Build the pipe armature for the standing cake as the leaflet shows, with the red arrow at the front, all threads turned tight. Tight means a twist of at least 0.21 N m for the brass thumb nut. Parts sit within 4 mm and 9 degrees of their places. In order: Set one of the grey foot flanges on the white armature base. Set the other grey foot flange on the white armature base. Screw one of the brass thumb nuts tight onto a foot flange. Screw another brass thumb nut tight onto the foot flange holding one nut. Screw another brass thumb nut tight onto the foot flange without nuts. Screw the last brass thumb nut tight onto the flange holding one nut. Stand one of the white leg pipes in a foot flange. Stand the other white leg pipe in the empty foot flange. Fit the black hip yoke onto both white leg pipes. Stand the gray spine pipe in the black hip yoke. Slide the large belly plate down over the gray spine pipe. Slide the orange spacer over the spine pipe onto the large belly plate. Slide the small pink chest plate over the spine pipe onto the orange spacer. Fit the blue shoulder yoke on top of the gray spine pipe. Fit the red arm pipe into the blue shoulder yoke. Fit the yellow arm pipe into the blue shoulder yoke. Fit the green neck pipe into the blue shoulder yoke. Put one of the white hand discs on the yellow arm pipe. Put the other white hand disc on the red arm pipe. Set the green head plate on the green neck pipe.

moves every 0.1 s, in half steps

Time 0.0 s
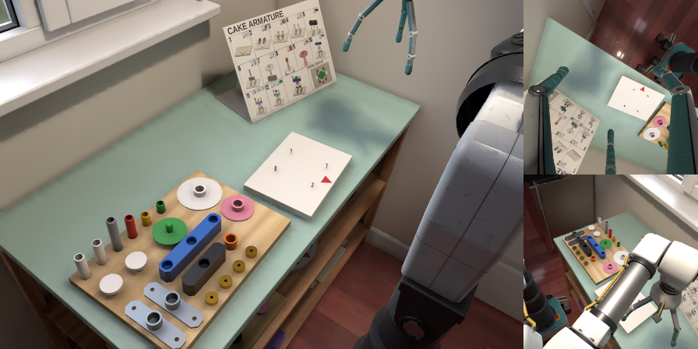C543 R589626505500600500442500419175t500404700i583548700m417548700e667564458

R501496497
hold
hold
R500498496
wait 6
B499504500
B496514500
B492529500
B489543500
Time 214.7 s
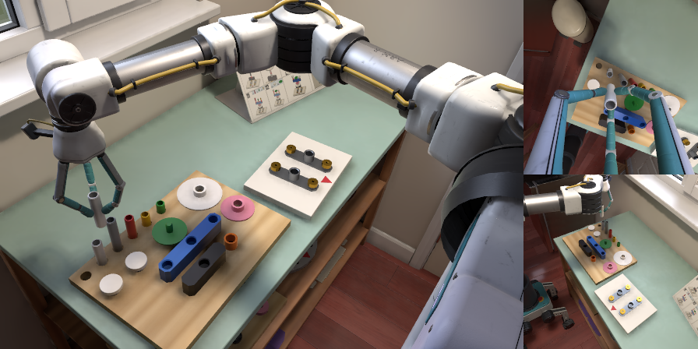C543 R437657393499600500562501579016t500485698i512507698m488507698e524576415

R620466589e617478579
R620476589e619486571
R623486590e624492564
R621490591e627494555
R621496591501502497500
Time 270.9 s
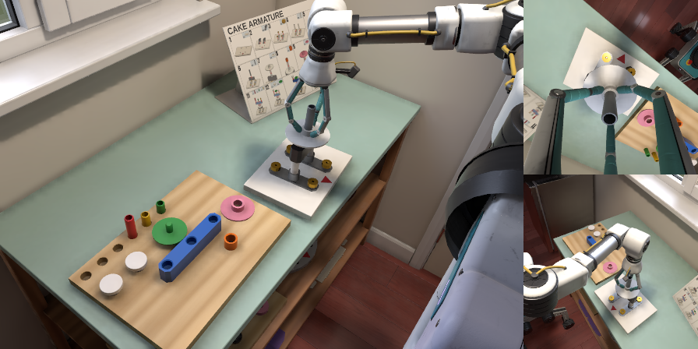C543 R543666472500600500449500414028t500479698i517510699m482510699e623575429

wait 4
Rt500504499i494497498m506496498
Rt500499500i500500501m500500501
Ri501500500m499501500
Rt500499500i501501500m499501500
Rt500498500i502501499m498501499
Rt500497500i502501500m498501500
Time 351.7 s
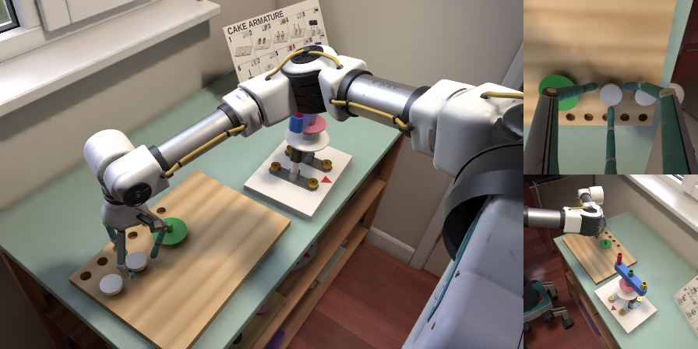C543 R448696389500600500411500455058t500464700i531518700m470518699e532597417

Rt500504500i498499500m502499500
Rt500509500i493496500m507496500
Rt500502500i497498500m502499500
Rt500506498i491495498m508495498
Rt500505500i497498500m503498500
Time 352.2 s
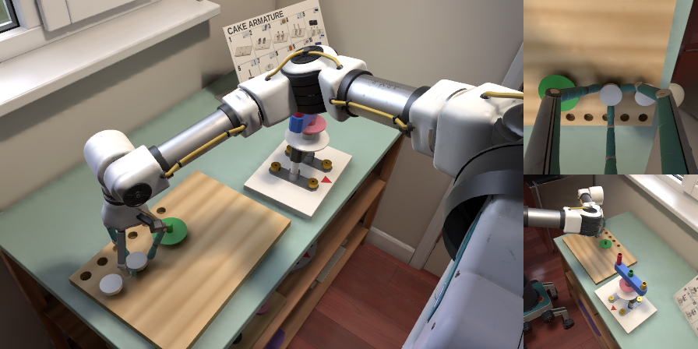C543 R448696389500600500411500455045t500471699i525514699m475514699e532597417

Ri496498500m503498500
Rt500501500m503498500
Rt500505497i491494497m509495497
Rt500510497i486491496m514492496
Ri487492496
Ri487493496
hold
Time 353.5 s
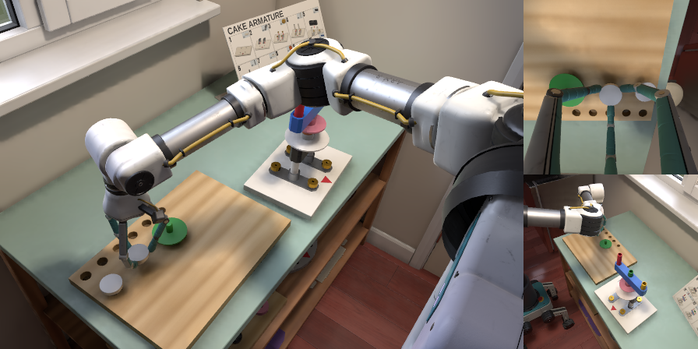C543 R450689392500600500411500455040t500473699i522513699m477513699e535593420

R575400577
R583402587
R587406591499498498500
R588408593
R591412594
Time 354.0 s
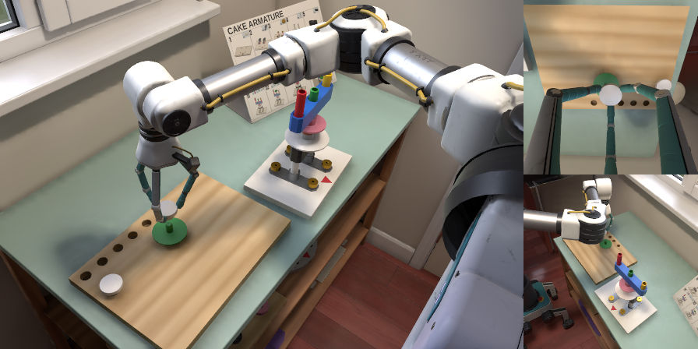C543 R464672407499600500411500454040t500473699i522513699m477513699e553583431

R592414595e607452532
R592416595
R593416597502498499500
R592418595
R595422596
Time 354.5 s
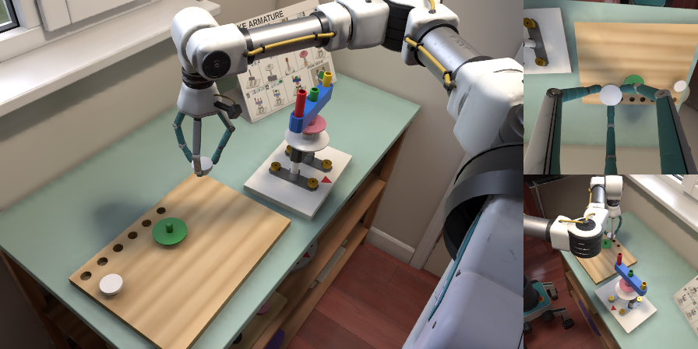C543 R483655428500600500412500453040t500473699i522513699m477513699e574574436

R594422599500498500500
R596426598e597474501
R597424600e589474496
R598426599
R598428599
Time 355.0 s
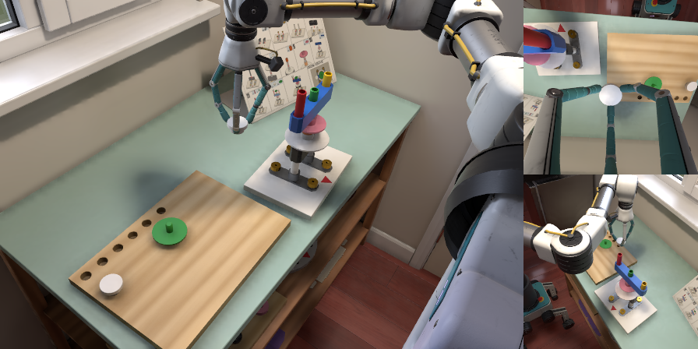C543 R501641447499600500412499453040t500473699i522513699m477513699e593569437

R598430599501498497500
R599432600
R602436601
R604438600
R605442602500498500500e550488486
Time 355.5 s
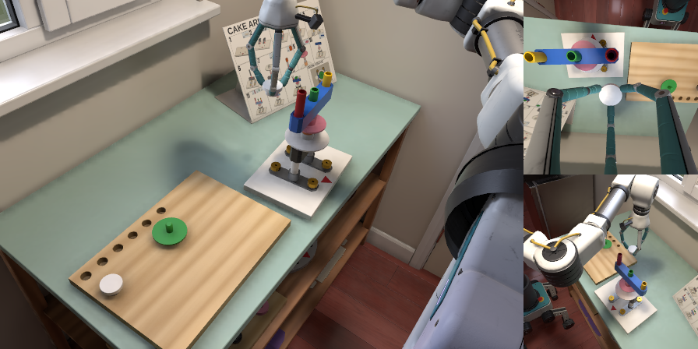C543 R518630466500600500412500452040t500473699i522513699m477513699e605568435

R605448599
R603456596
R598466590
R587480575
R574494559
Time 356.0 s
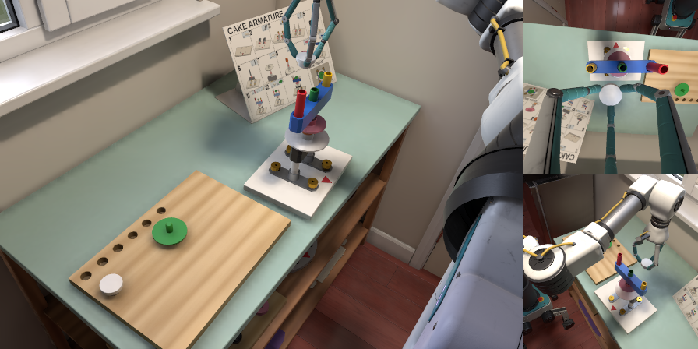C543 R539621486500600499413499451040t500473699i522513699m477513699e612566433

R557508541
R541518525
R526520513
R515518503502500499500
Rt500509498i488491496
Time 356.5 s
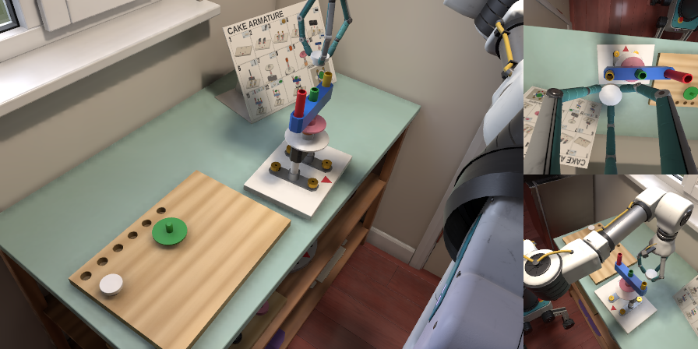C543 R546624493500600500413500451040t500473699i522513699m477513699e615568432

R504504495
hold
hold
hold
R509500491
R517504486
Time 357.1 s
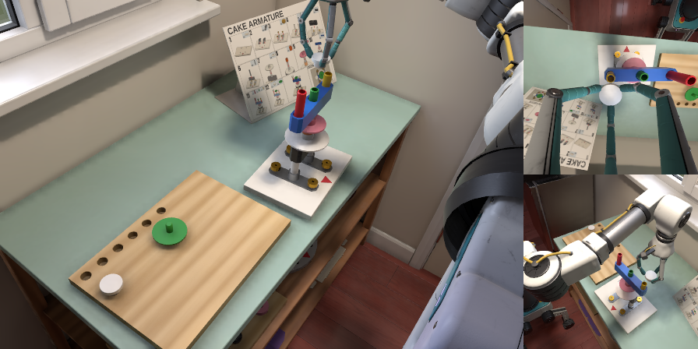C543 R547625493500600500413500451040t500473699i523513699m477513699e616568432

R526506481i487493496
R530506479
R526506481
R519506485
R512508489
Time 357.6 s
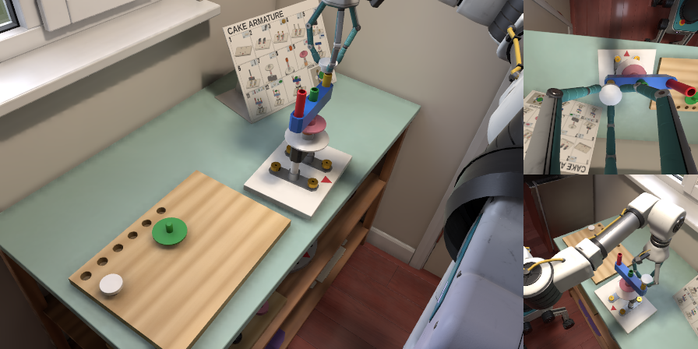C543 R552627490500600500413500451040t500473699i523513699m477513699e621570430

R507508492
R503510494
R502512495
R500512496
R501514497
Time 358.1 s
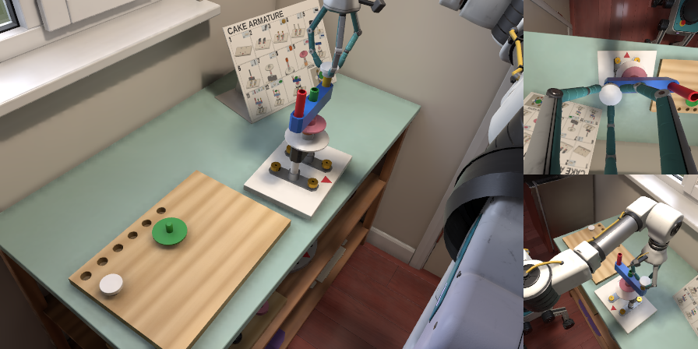C543 R553630489500600500413500451040t500473699i523513699m477513699e623570430

R501512497
R501512497
R500508496
hold
hold
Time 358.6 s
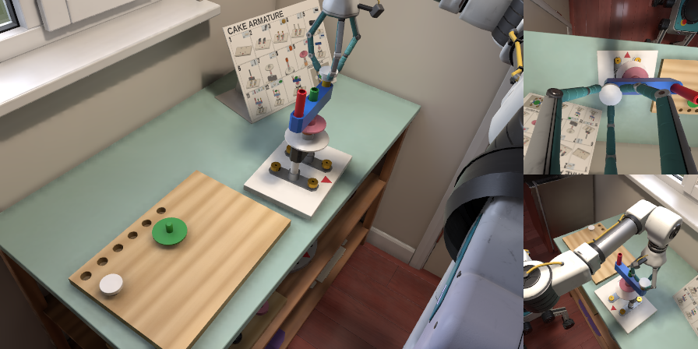C543 R553632489500600500413500451040t500473699i523513699m477513699e623571430

hold
hold
Rt500504499i493496498m506496498
Rt500501500i500500501m500500501
Rt500499500i501500500m499501500
Rt500499500i501501500m499501500
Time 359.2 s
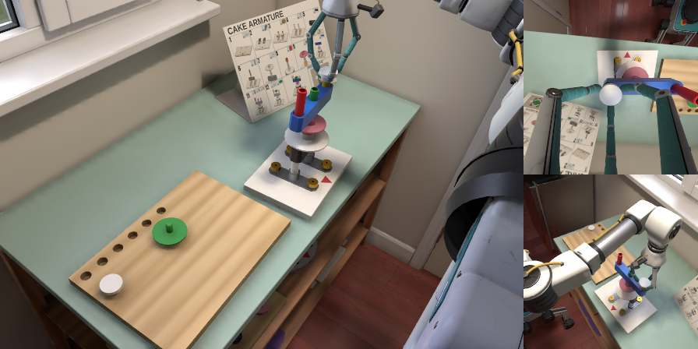C543 R553632489500600500413500451043t500472699i524514700m476514699e623571430

Rt500498500i502501499m499501499
Rt500497500i502501500m498501500
Rt500494500i505503500m495503500
Ri505503500
Ri504502500
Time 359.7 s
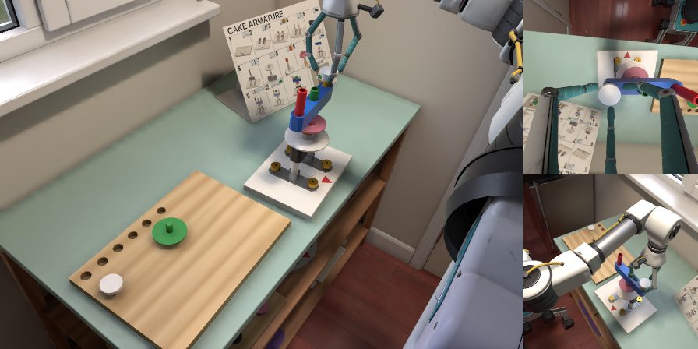C543 R553632489500600500413500451056t500465699i530517699m471517699e623571430

hold
hold
Rm499500500
hold
hold
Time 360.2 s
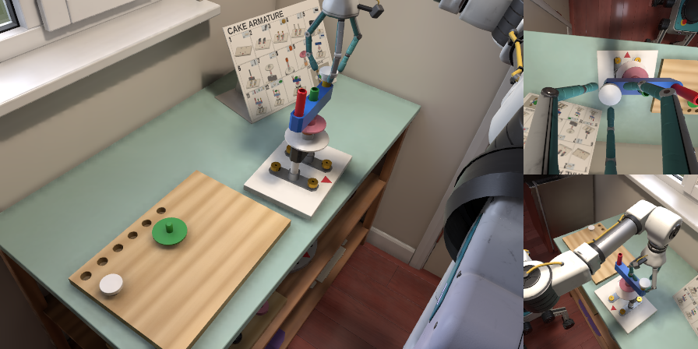C543 R553632489500600500413500451057t500465699i530517699m470517699e623571430

hold
hold
R501482497
R500464496
R493432488
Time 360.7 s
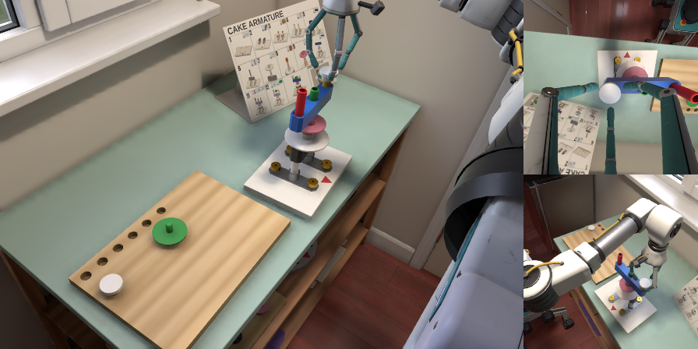C543 R553630489500600500413500451057t500465699i530517699m470517699e623571430

R482408476
R459400454
R436410435500498500500
R416436414
R404464400e461480512
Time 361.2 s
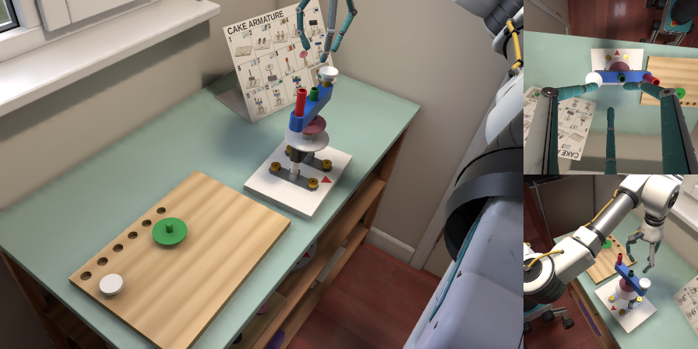C543 R545615481500600500413500451057t500465699i530517699m470517699e618567431

R397490393
R396508391
R394524392
R397534393
R397542393498498501500
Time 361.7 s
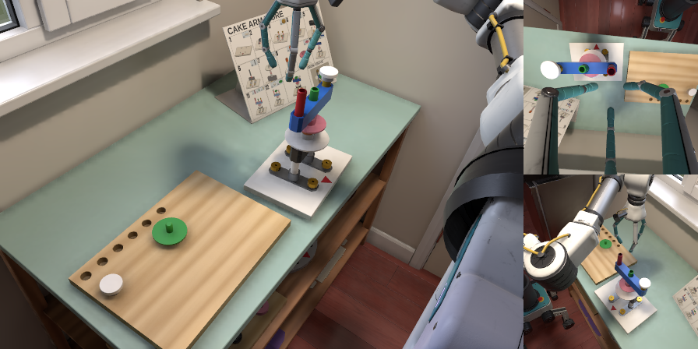C543 R523617459501600501413501450057t500465699i530517699m470517699e610565434

R398546394e439498513
R398550394
R402554397
R402558397
R403560399500498500500
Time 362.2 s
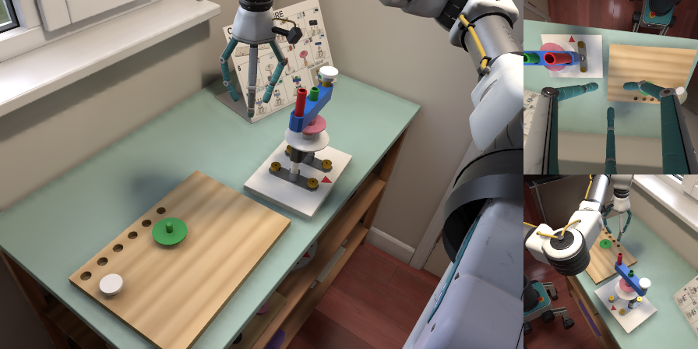C543 R504628440501600500414501450057t500465699i530517699m470517699e596565436

R403562399
R403566400e408514503
R403568400
R406568401499498503500
R406570401
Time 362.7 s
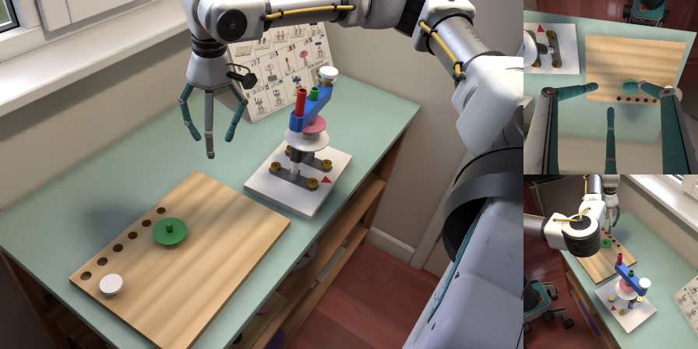C543 R485641421501600500414501449057t500465699i530517699m470517699e577568437

R407572403
R407576403e395532480
R407576403e394534474
R408578405e394536470
R411580405501498502500e396540464
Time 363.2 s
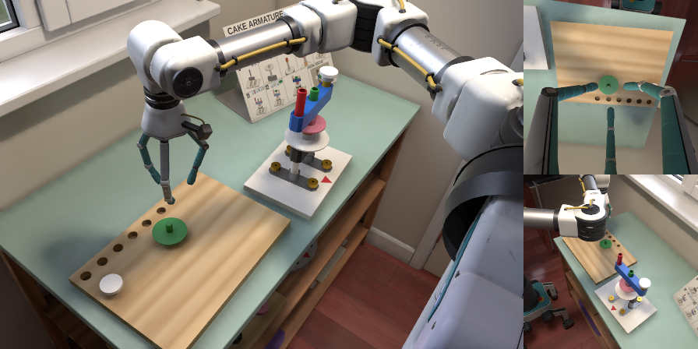C543 R467656403501600500414500448057t500465699i530517699m470517699e556574432

R410582408
R410582408
R413584409
R416586410
R421584416
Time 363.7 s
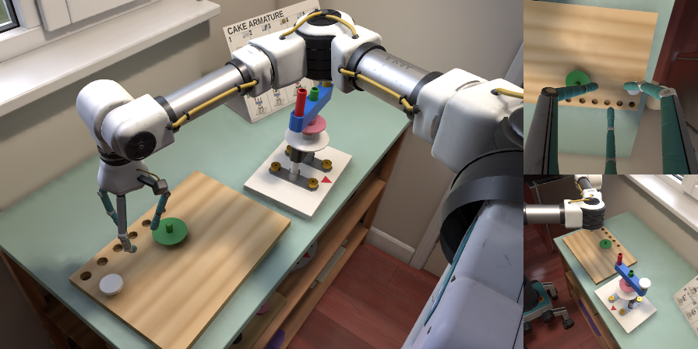C543 R450672386501600500415501448057t500465699i530517699m470517699e535583423

R429580425e422548438
R440572437e437540444
R452562451
R466550464
R478540473
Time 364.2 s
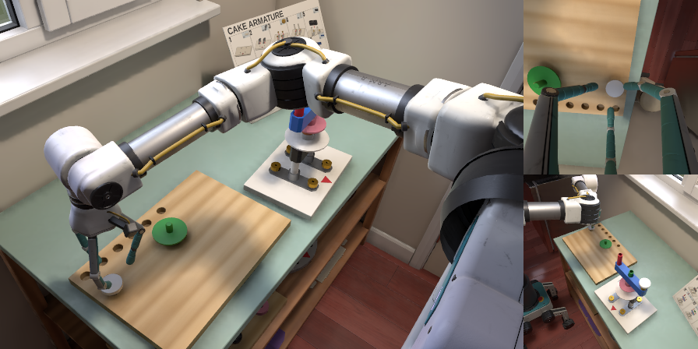C543 R440686376500600500415501448057t500465699i530517699m470517699e523591412

R486530483
R491520489
R496512493500498500500
R500506496
hold
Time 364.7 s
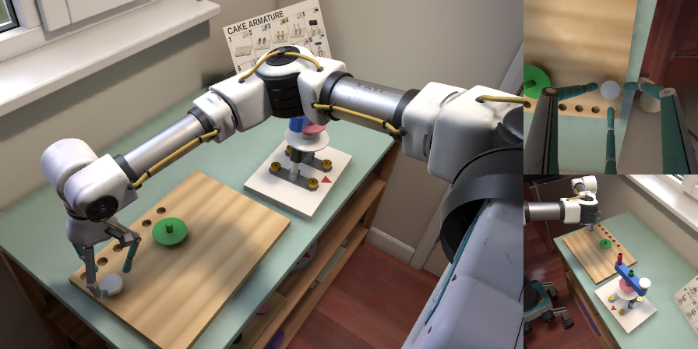C543 R438689375500600500415500447057t500465699i530517699m470517699e521594409

R501500497500500500500
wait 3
R502506499
R503516498
R503526498
R502530499
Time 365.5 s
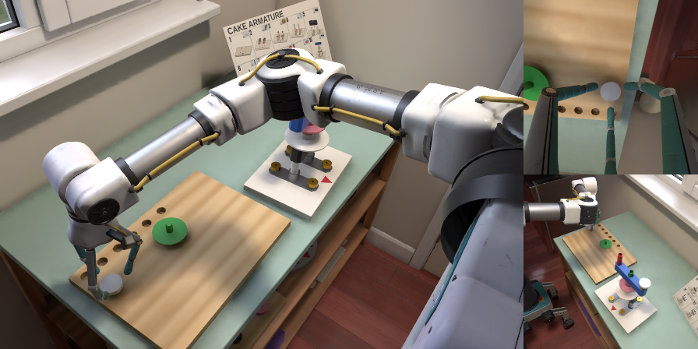C543 R439692375500600500415500447057t500465699i530517699m470517699e521595409

R501526497
R501520497
R501512497
hold
hold
